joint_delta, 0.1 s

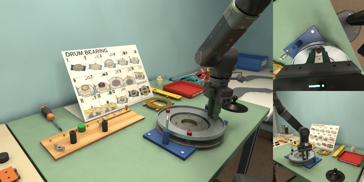R joints 60 34 104 0 42 -90, 207 -378 904, 0 1 -100, -50 87 0, 22. Torso joints 464. Base. Camera 320 348 1239, 24 -91 -34, -96 -27 2

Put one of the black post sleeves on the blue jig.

R496489497500514509508 B500500500
